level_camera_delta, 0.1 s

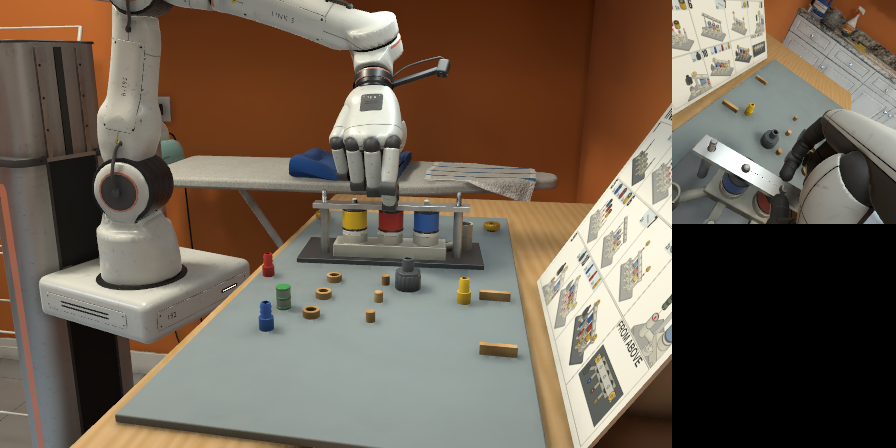R 81 228 934, 8 100 1, -17 2 -98, 10, tips 25 42 155, 27 82 157, 9 64 89, -15 60 80, -31 60 72. Base. Camera 320, 0 26 97, 100 1 0

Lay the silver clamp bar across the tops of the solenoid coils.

R500502500500500500501t500498501i500501500m500500500r500500500l501500500 B500500500
